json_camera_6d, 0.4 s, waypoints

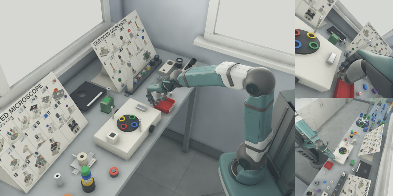R 31 18 1434, -3 71 71, -74 -49 46, 6, tips 15 36 123, 23 56 124, 6 58 125. Base. Camera 1930, 1 -73 -68
{"arm": {"position": [0.031, 0.018, 1.434], "rotation": [-0.674, 0.508, -0.536, -0.738, -0.490, 0.463], "gripper": 0.006, "thumb": [0.015, 0.036, 0.123], "index": [0.023, 0.056, 0.124], "middle": [0.006, 0.058, 0.125]}, "base": [0.000, 0.000, 0.000]}

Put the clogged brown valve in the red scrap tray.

{"arm": {"position": [0.076, -0.004, 1.485], "rotation": [-0.776, 0.428, -0.463, -0.630, -0.555, 0.543], "gripper": 0.000, "thumb": [0.015, 0.042, 0.122], "index": [0.023, 0.053, 0.123], "middle": [0.006, 0.053, 0.122]}, "base": [0.000, 0.000, 0.000]}
